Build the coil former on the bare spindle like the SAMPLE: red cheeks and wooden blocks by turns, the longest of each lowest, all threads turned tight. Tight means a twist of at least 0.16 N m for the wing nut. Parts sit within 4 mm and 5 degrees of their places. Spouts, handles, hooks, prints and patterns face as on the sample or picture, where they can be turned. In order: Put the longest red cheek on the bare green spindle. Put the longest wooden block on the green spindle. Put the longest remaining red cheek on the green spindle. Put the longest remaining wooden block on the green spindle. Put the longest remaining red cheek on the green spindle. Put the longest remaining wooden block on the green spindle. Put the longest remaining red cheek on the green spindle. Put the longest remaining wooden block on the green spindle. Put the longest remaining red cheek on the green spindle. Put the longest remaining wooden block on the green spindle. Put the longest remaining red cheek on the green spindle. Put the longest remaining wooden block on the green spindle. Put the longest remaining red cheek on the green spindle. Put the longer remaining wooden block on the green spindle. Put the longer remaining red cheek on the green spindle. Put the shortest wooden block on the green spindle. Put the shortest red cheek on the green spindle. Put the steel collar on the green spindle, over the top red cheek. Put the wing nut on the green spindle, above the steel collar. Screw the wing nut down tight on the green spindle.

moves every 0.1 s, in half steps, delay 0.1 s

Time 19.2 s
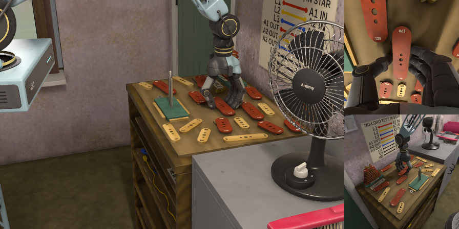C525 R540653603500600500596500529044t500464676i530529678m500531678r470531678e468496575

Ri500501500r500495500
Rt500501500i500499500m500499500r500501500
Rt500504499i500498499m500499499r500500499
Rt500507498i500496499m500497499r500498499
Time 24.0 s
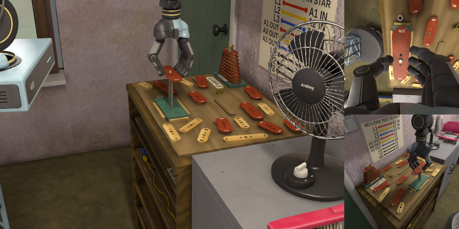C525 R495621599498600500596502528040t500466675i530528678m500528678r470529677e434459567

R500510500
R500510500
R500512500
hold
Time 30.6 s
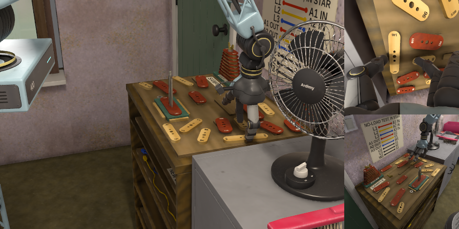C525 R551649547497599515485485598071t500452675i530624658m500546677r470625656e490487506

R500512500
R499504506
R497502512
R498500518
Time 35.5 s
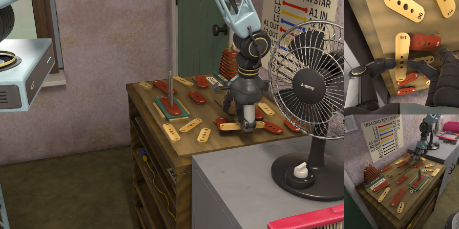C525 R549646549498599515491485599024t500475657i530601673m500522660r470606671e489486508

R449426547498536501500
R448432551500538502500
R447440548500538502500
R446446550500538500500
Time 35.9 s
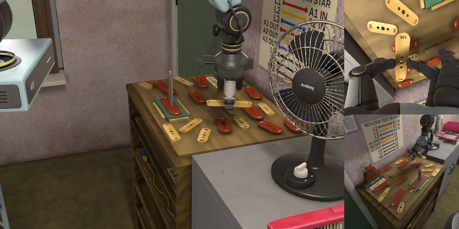C525 R538632559501599514517486598024t500475657i530600674m500522660r470606672e477471517

R446448550500538500500
R446452550500538502500
R447456548500536502500
R446460550498536501500
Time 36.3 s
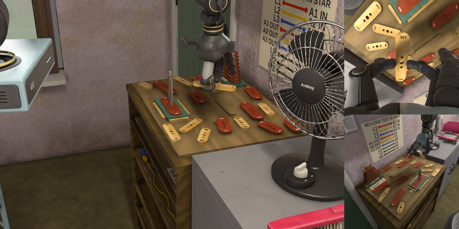C525 R527622568505599513543487589024t500475657i530600674m500522660r470606672e464461527

R446462550498538500500e429468561
R446466550500538500500e430472559
R446472550500538500500e435478554
R446478550500538502500
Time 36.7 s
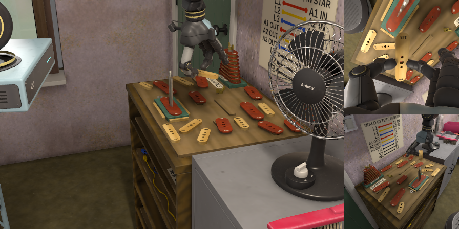C525 R517614579508599510565487574024t500475657i530600674m500522660r470606672e450454538

R446486550498538501500
R446492550498538501500
R446502550500538500500
R449512549500536500500
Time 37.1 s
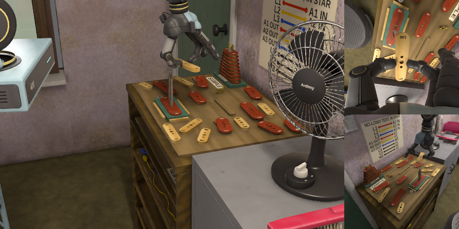C525 R504612590510599506585488551023t500475657i530600674m500522660r470606672e435451551

R452524544500534500500
R457530539498530500500
R470526528500520500500
R481518518500512500500
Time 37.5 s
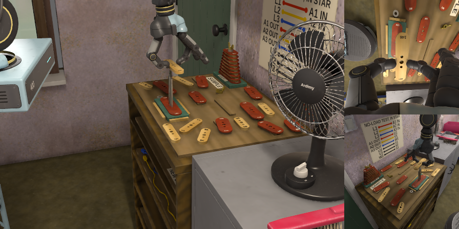C525 R496617598512599503594488533023t500475657i530600674m500522660r470606672e430453560

R492510506
hold
hold
hold
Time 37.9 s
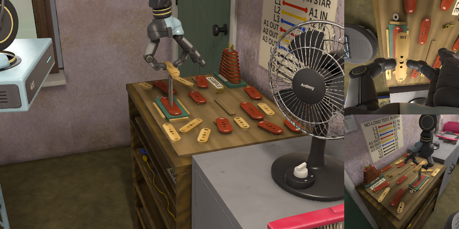C525 R495618599512599503595488530023t500475657i530600674m500522660r470606672e428455563

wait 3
R500500498
R500504498500502502500
R500508498
R500510500500500500500
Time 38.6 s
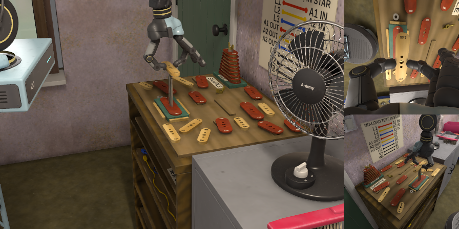C525 R495619599511599503595488530023t500475657i530600674m500522660r470606672e429455563

R500512500
R498512500
R500512498
R500512498
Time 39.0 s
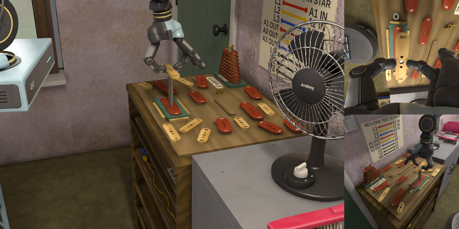C525 R495621599511599503595488530023t500475657i530600674m500522660r470606672e430456565

R500512500
R500510500
R500510500
R498510500
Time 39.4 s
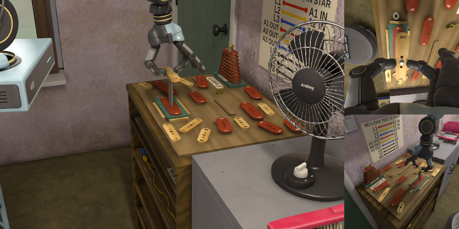C525 R495624599511599503595488529023t500475657i530600674m500522660r470606672e432458566

R498508500
hold
hold
hold
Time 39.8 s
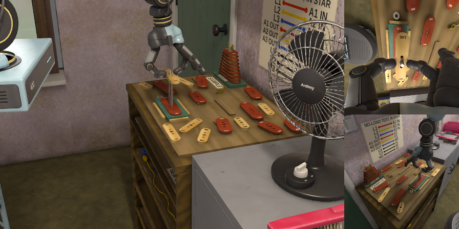C525 R495625599511599503595488530023t500475657i530600674m500522660r470606672e432458566

R500508500
R500520500
R500542500
R500558500
R500568498
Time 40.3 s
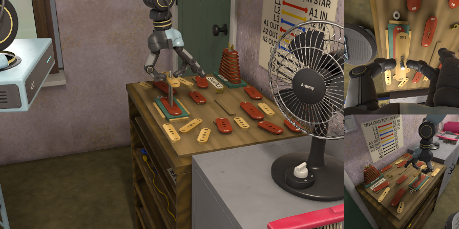C525 R495629599511599503595488530023t500475657i530600674m500522660r470606672e435461568

R500568500
R500558500
R500546500
R500530498
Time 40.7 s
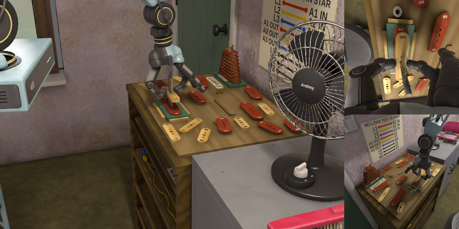C525 R495644599511599503595489529023t500475657i530600674m500522660r470606672e444471574

R500520498m500496498
Rt500501500m500499500
Rt500499500m500501500
hold
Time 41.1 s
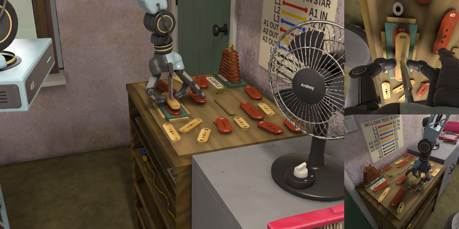C525 R495648599511599503595489530023t500475657i530600674m500522660r470606672e445473574

Rt500498500m500502500
Rt500496500i500511494m500505500r500509494
Rt500495500i500516490m500506500r500512492
Ri500516489r500515489
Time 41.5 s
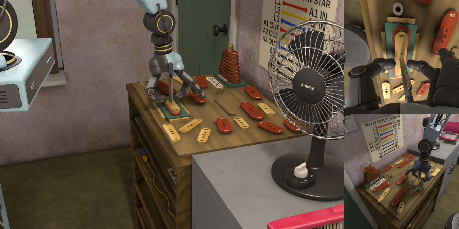C525 R495648599511599503595488529029t500473657i530605671m500525660r470610669e445472574

Ri500514490r500508494
Ri500510492r500505496
Rt500499501i500506495r500505495
Ri500502498
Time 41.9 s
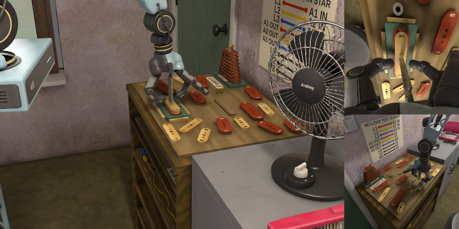C525 R495648599511599503595488529036t500470657i530622660m500528660r470621661e445472574

Ri500505496r500504496
hold
Ri500503497r500505496
Rr500505496
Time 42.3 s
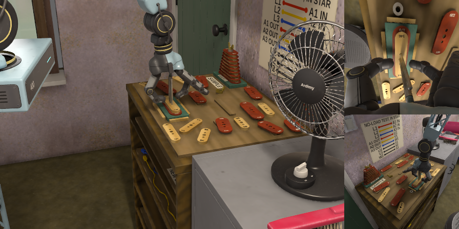C525 R495648599511599503595488529036t500469658i530624657m500528660r470621660e445472574

R500498500
R500496500r500501499
R500494500r500501499
R498494500
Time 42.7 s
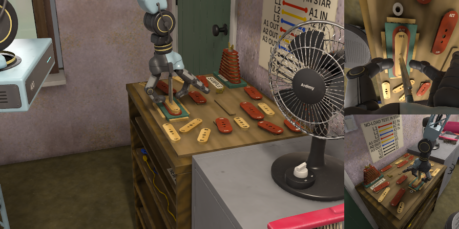C525 R495647599511599503595488529036t500469658i530625657m500528660r470623658e445472574

R498494500
R500494500
hold
hold
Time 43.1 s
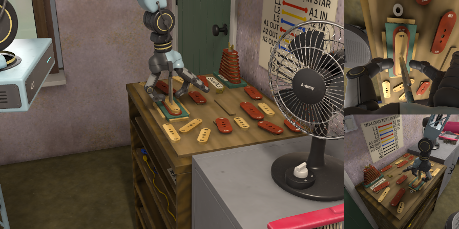C525 R495646599511599503595488529036t500469658i530625657m500528660r470623658e444471574

hold
Rt500498503i500498502m500502503r500500499
Rt500487512i500491508m500515512r500492506
Rt500466520i500479515m500538519r500482512
Rt500447515i500475516m500547515r500476514
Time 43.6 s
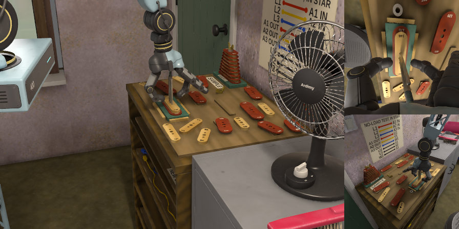C525 R495646599511599503595488529065t500456670i530616664m500545673r470611668e444471574

Rt500453507i500479513m500541506r500484509
Ri500484508
Rt500486497i500490504m500513498r500494502
Rm500507498
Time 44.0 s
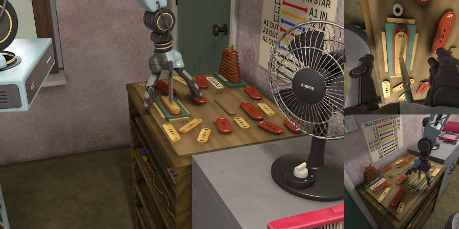C525 R495646599511599503595488529152t500410677i530592678m500586679r470595677e444471574

Rm500504499r500496501
hold
R500496500
R500490502
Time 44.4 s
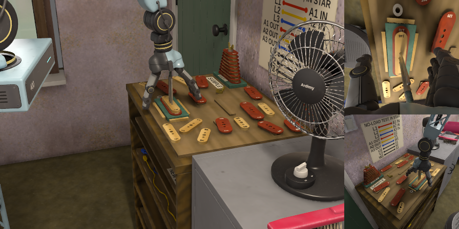C525 R495646599511599503595488529152t500407676i530590678m500590678r470590678e444471574

R499482506
R497478512500498502500
R497476522
R496476532500496502500
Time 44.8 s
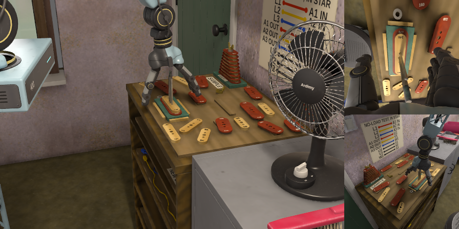C525 R494642601510599503595489530152t500407676i530590678m500590678r470590678e442470573

R496478542500496502500
R494484548499494504500t500504500i500496500m500496500r500497500
R495490554499494504500t500507500i500493500m500493500r500493500
R494496558499494504500t500510500i500490500m500491500r500490500
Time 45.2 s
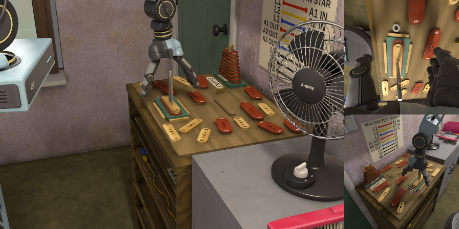C525 R493638611508600503594491534152t500411676i530586678m500586678r470587679e438469576

R491502560500494502500t500510500i500490500m500490500r500490500
R492506558500494502500t500509500i500490500m500490500r500490500e486522532
R494508556499494504500t500508500i500490500m500489500r500490500
R494512556499494504500t500507499i500490499m500490499r500490499
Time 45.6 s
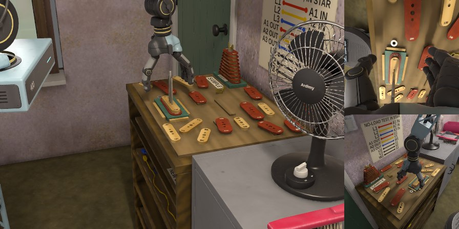C525 R491639623506600502592494538128t500422677i530573678m500573678r470574679e436474583

R494514556500494502500t500506500i500489500m500489500r500489500
R492514556500494502500t500507499i500489500m500489500r500489500
R492514556500494502500t500507499i500489500m500489500r500489500
R495514554499494504500t500508500i500488500m500489500r500489500
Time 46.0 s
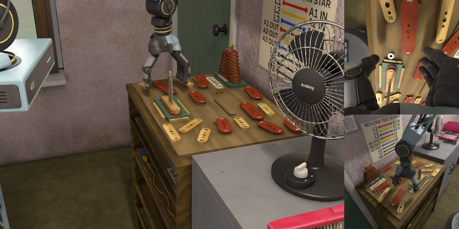C525 R490642635504600501591496542106t500430676i530560678m500560678r470560678e435480588

R493516552500494502500t500509500i500488500m500489500r500489500
R494514548500494502500t500510500i500488500m500488500r500489500
R494512542501496502500t500510500i500489500m500488500r500488500
R496508534501496502500t500510500i500489500m500488500r500488500
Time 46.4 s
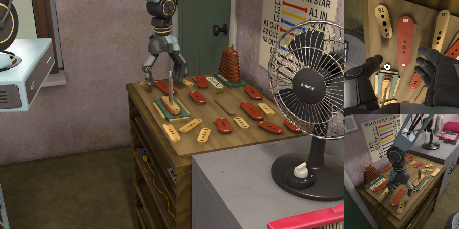C525 R489645644502600500589498545086t500439676i530547678m500548678r470549678e435484592

R498508526t500510500i500495500m500495500r500489500
R499504520500498500500t500510500i500495500m500495500r500495500
R499504512t500511500i500496500m500496500r500496500
R499502506t500511500
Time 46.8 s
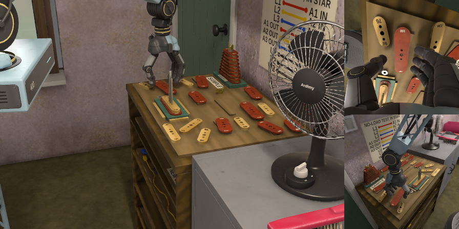C525 R488647649501600500588499547064t500451676i530539678m500539678r470538678e435488595

R500500502t500501500i500499500m500499500
Rt500507499i500494499m500494499r500495499
Rt500502500i500499500m500499500r500499500
Rt500505500r500501500
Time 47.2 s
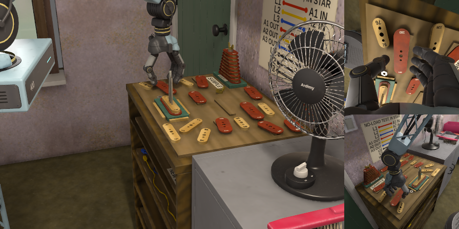C525 R488647650501600500588499547055t500457676i530535678m500535678r470534678e435489595

R500504500t500504499i500499500m500499500r500499500
R500512500t500512498i500495499m500495499r500495499
R500522500t500502500i500501500m500501500r500501500
R499528498
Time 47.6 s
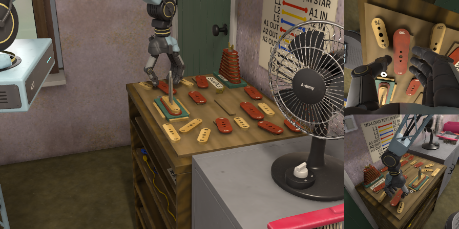C525 R488649650501600500588499547045t500465675i530533677m500533678r470532678e436490596

R499526498
R500518498
R500510500
hold
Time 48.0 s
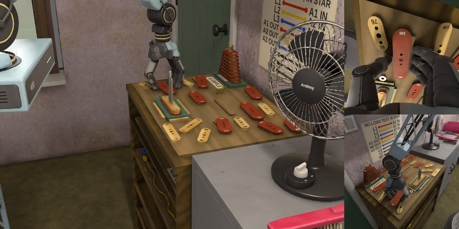C525 R488653650501600500588499547051t500462676i530536678m500536678r470536678e437493597

hold
R500504500
Rt500503500i500497500m500497500r500497500
Rt500506500i500493500m500495500r500495500
Rt500509500i500495500
Rt500504500i500501500m500495500r500495500
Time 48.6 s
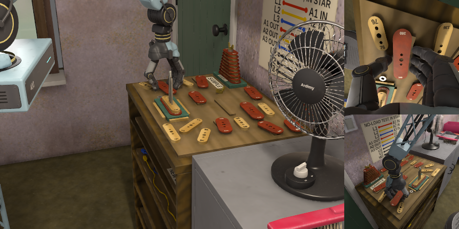C525 R488653649500600500588500547046t500463676i530534678m500533678r470533678e437493597

Rt500505500i500501500m500495500r500495500
Rt500505500m500495500r500495500
Rt500503500i500497500m500501500r500501500
Rt500505498i500495499m500500499r500500499
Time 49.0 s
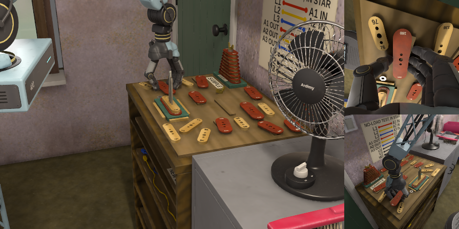C525 R488653649500600500588500547041t500465676i530535678m500529678r470529678e437493597

Rt500509498i500494499m500498499r500498499
Ri500495499
Rm500496499
Rr500497499
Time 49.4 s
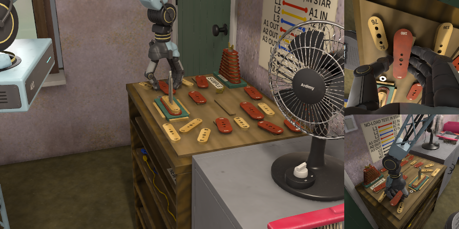C525 R488653650500600500589500547040t500467675i530533678m500530678r470529678e437493597

hold
hold
R500494500
R500480498
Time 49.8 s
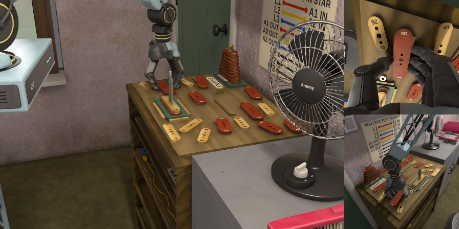C525 R488653650501600500589499547040t500467675i530533678m500530678r470529677e437493597

R500454490
R503432480500500500500
R505416464500502500500
R507414448500504500500e481430454
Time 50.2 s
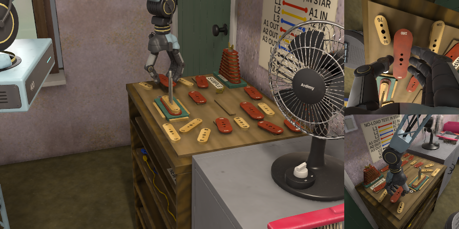C525 R489643647501600501588499547040t500467676i530531678m500530678r470529677e435486594

R509414438500506500500e480428450
R509416432500506502500e483432446
R510422426498506501500e486436441
R512428420498506501500e488440439
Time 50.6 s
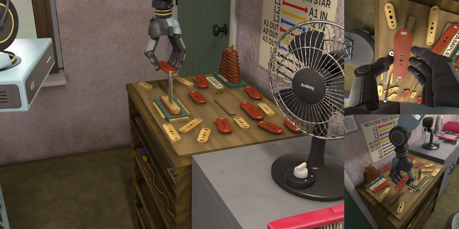C525 R491623632501600501590499543040t500467676i530531678m500530678r470529677e431468580

R511436414498508501500e488444439
R512446410500508502500e490448442
R511462406500508502500e495458445
R513478406498508501500e500468451
